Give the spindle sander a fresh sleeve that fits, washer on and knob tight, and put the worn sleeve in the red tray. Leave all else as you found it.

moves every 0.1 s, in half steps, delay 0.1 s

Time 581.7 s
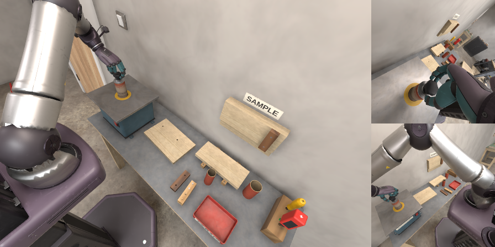C550 R418632443499600501586501449044t515517624i524576625m506576626r490540564l478540558e421541379

R500498496498570500500t500505500i500495500m500495500
R498498496500496500500t500502500i500499500m500499500
R500498496500430500500t501508498i499497499m500496498r500500498l500501498
R498498496500384500500t502515496i499494498m500493497r500500497l501500497
R500498496500362500500t501516496i499492498m500492497l501500497
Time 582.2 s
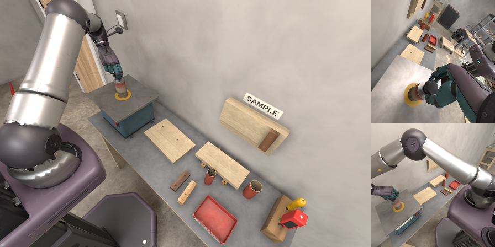C550 R418632442500600501563501423035t515522624i524572625m506572625r490540566l479539560e420547383

R502496498500356500500t500517496i499490498m500491497r500500497l501500497
R502496498500354500500r500500497e520412433
R502496498500356500500m500491498l500500498
R500496498500356500500i499492499m500492498r500500497l500500498
R500496498500356500500t501516497l500500498
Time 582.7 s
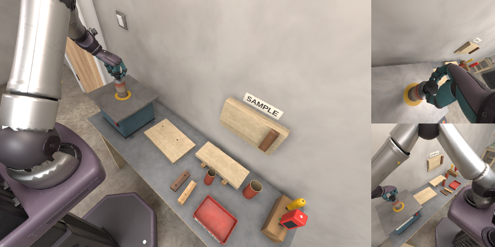C550 R418632442499600500599501513033t515523624i523571625m506571625r491540561l479539555e423530370

R500496496502356500500t501515497i500494499m500494498r500501497l500501498
R500496496502358500500t501513498i500495499m500495499l500501498
R498498496502364502500t501511498i500497499m500497499
R500496496502390502500t500505499i499498499m500498499
R500496498502426502500t499499500i499499500m500499500r500499501l500499501
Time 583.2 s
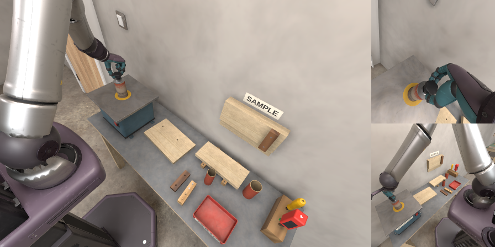C550 R418632442500600499540501592034t515522624i524571625m506571625r491541557l479540552e436520357

R500496498502462502500t499497500i500501500m500501500
Rt499495500i500503500m500503500
R500498498m500504500
Ri500503500
R500500498500500500500t500499500r500500503l500500503
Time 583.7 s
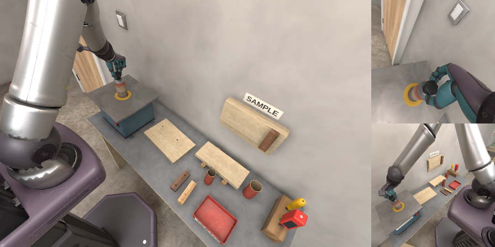C550 R418632442500600499507501600041t514518624i524574625m506574625r491540558l478539553e444520354

R502498498t501500500m500501500r500500504
Ri500501500r500499503l501499503
Rr500500502l501499502
Rr499500502l500500502
R500500496500508500500l500500502
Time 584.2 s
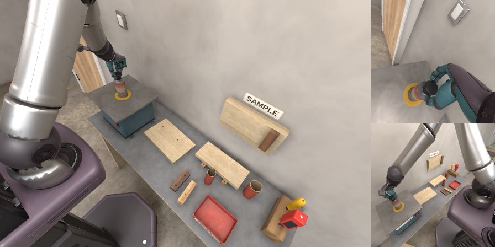C550 R418632442500600499507501600044t515517624i524576625m506576625r491539563l479538557e444521354

R500500496500542500500r500500502
R500500496500580500500r500500502l500500502
R500498498500612500500
R500496500502630498500r500501501e417516551
R502496498502640498500
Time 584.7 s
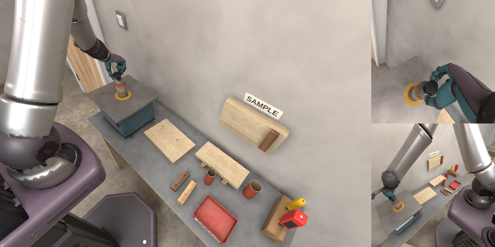C550 R418632442499600499550501587044t515517624i524576625m506576625r490540565l478539560e436520357

R500496496500644498500
R500498494500646498500
R500498494498646498500
R498500494498646500500
R498500494498646500500
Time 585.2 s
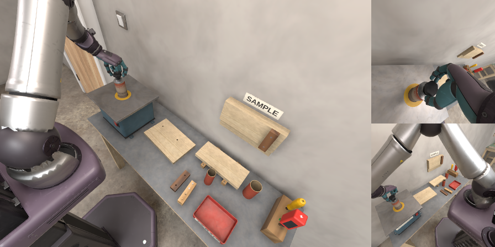C550 R419632443499600501600501501044t515517624i524576625m506576625r490540566l478539560e423529370

R498500494498646500500
R500498494498644500500t500502500i500498500m500497500e491596557
R500498494498616500500t500505500i500495500m500495500
R498498496498574500500m500495500
R500498496500504500500t500505500i500496500
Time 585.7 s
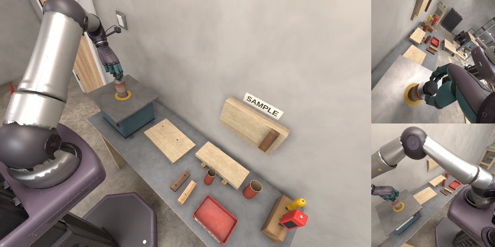C550 R418632442500600501562501422040t515519624i524574625m506574625r490540566l478539560e420547383

R500498496500436500500t500504499i500499500m500498499
R500498496500386502500t501513497i499495499m500494498r500500498l501501498
R500498498500364500500t502521495i499491498m500490497r500500497
R502498498500356500500t501518496m500491497l501501497e507410442
R500496498500354500500t500518496i499490498m500490497r500500497
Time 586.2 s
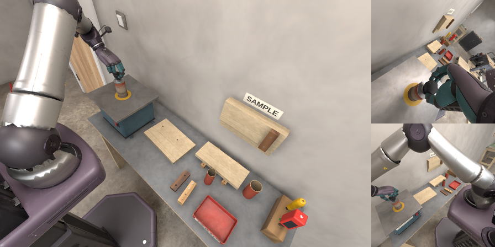C550 R418632442499600500591501459033t516523624i524572625m506571625r490540564l479540558e420541379

R500496498500354500500t500516496i499491498r500500497l500500498
R500498498500356500500t501515497i499492499m500492498l500500498
R500498496502356500500t501514497i499494499m500493498r500500497l500500498
R500498496502356500500t501513497i500495499m500494498l500501498
R498498496500360500500t501511498i500496499m500496499r500501497l500501498
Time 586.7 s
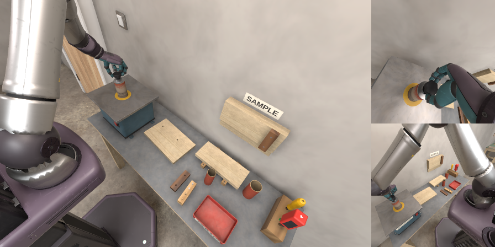C550 R419632442499600500581501559033t515522624i523570625m506570625r490540560l479540555e427524365

R498498496500366500500t501510498i500497499l500501498
R500498496502386502500t500506499i499498499m500498499r500500499l500500499
R500496496502422502500t499500500i500499500m500499500r500499501l500499501
R500498498502474502500t499498500i500501500m500501500
R500498498500536500500t499495500i500503500m500503500
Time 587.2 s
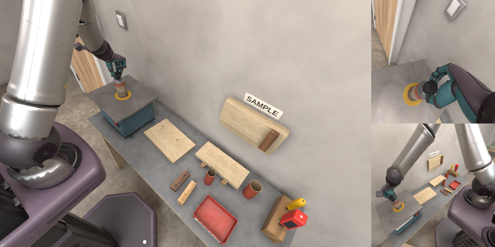C550 R419632442500600499515501599035t516522624i524572625m506571625r491541558l478540553e441520355

R498498498500584500500i500503500m500504500
R500498498502618500500t500497500
R502496500502634500500i500502500r500500502l500500501
R504496498502644498500l500500503
R502498496500646498500
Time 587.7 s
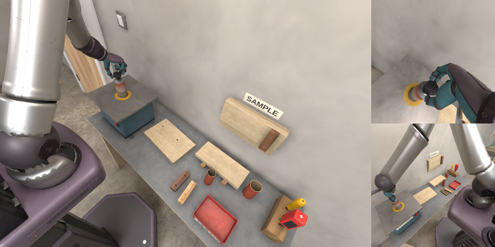C550 R418632443499600500570501571044t515517624i524576625m506576625r491540560l478540554e432521360

R498498494500648498500r500500502l500500503
R498500494500646500500m501501500
R498498494498646500500r500500502
R498500494498646500500r500500502l501500501
R500498494498646500500
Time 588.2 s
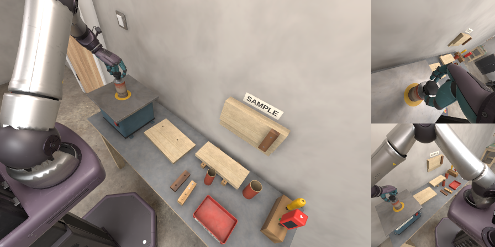C550 R419632443499600501597501474044t515517624i524576625m507576625r491540563l478540558e422534374

R498500496498640500500t500505500i500495500m500495500r499500503l501499502
R500498496498604500500
Rt500505500m500495500
R500498496500482500500t500501500i499500500m500499500e490492497
R500498496500420500500t501507499i499497500m499496499r500501499l500500499
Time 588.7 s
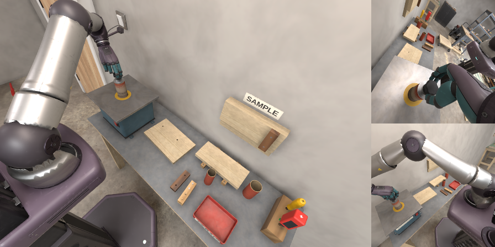C550 R419632442500600500553500415037t515521624i524572625m507573626r490540566l479539560e422550384

R500498496500378500500t502516496i499493498m499492497r500500497l500500497
R500498496500360500500t501522494i499489497m499489496l501500497
R500496498500356500500t500519495i499490498m500491497r500500497e512410437
R500496498500354500500i499489498m500490497r500500497l501501497
R500496498500356500500i499490498
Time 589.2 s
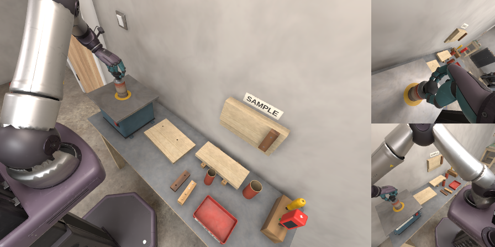C550 R418632442499600500599501486033t515523624i523571625m506571625r490540562l479539557e421536376

R500496498500356500500t501517496i500491498m500491498r500500497l500500498
R500496496500356500500t501516496i500492498m500492498r500501497l500500498
R500496496502356500500t501515497i500494499m500494498l500500498
R500498496502360500500t500514497r500501498l500501498e567466438
R500498496502366502500t500511498i499496499m500496499
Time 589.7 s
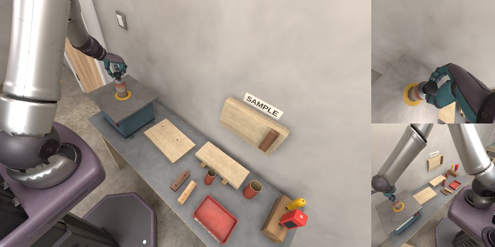C550 R418632442500600499562501578033t515522624i524570625m506570625r490541558l479540553e431522361

R500496496502396502500t500504500i500498500m500498500
R500496498502434502500t500499500i500500499m500501500r500500501l500499501
R500496498502468502500t500497500i500502500m500502500
Rt499495500i500503500m500503500
Rm500503500
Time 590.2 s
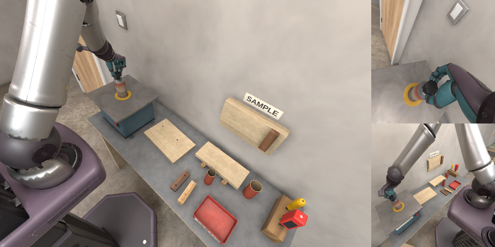C550 R418632442500600499508501600038t515520624i524573625m506573625r490541558l478539553e443520354

Rt500498500m500503500r500500501l501500501
Ri500501500r500499503l500500503
Ri500501500r500498503
R500500498500514500500i500501500r500498503l500500503
R500500498500550500500i500501500m501500500r500500502l501501503
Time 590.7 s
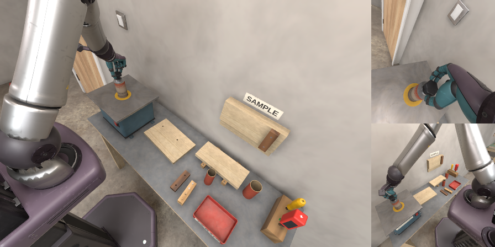C550 R418632442500600500507500600043t515517624i524575625m506576626r490540561l478539556e444520354

R500500498500586500500r500500502l501500502
R500498498500616498500l500500502
R502496498500634498500r500500502
R502496498500642498500l500500501
R500498496500646498500r500501501
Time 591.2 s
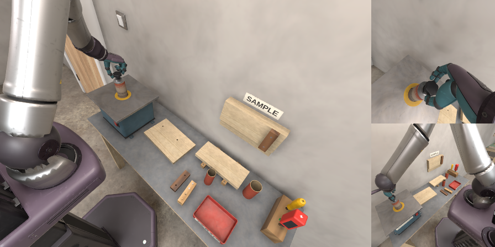C550 R418632443499600499561501579044t515517624i524576625m507576626r490539564l478539559e432521359

R500498494500646498500r500501501
R498498492500646498500e446574575
R500498492498646498500e456584573
R498498494498646500500e468592570
R498500494498646500500
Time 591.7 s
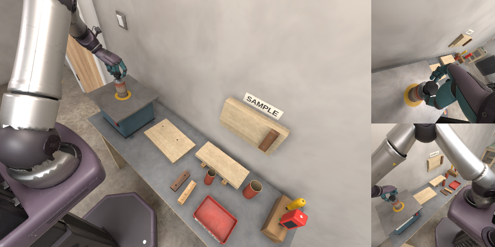C550 R419632443500600501597501476044t515517624i524576625m507576626r490540566l478539560e421533374

R498500496498640500500t500505500i500496500m500495500
R500498496498608500500i500495500
R502498496m500495500
R500498496500490502500i499500500m500498499
R498498496500426502500t501510498i499497499m499495498r500501498l501500498
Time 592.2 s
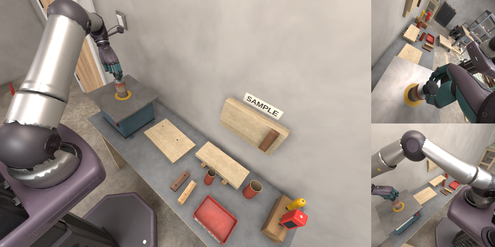C550 R419632443500600500553500415036t515521624i524572625m507573626r490540566l478539560e421550384

R498498496500380500500t502519495i499493498m499491496r500500497e488424459
R500498496500360500500t501520495i499491498m500490497l501500497
R502496496500356500500t500520495i499490498m500489497r500500497
R502496496500356500500r500500497l500500498
R502496498500356500500t499519495m500490497l500500498
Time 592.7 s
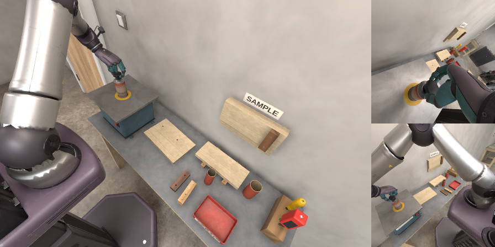C550 R418632442499600500599501484033t516523624i523571625m506571625r490540562l479539556e420536376

R500496498500354500500t499518496i499492499m500492498r500500497l500500498e542428427
R500496496502354500500t499516496i500494499m500493498l500501498
R500496496502356500500t500515496i500495499r500501497l500501498
R500498496502362500500t500513497i500496499m500494498l500501498
R500498496500368500500t500511498m500495499
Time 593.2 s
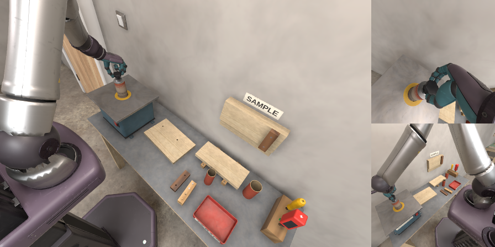C550 R418632442500600499563501577033t515522624i524571625m506571625r491541558l479540553e430521361

R500496496502394502500t500505500i500498500m500498500e582502465
R502496498502430502500t500499500i500499500m500499500r500499501l500500501
R502498498502488502500t500497500i500502500m500502500
R500498498500546502500t499496500i500504500m500504500
R500498498500592500500
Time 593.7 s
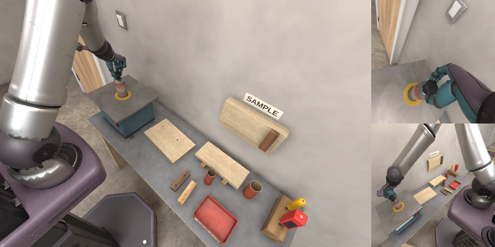C550 R418632442500600499515501599038t515520624i524573625m506573626r491540558l478541553e443520354

R500498500502622500500t500498500
R502496500502638498500r500500502l500500502
R502498498502644498500t500499500r499501505l500500503
R502498496500646498500l501498505
R502498494500646498500i500501500r500500504l501498503
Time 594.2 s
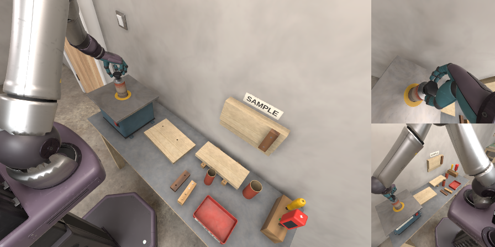C550 R418632443499600500586501551043t515517624i524575625m506576626r490540562l478541556e429523363

R500498494498648500500r500500502l501499503
R498498494498648500500r500500502l500500502
R498500494498646500500r500500502
R498500494498646500500e484596561
R500498494498634500500t500505500i500495500m500494500
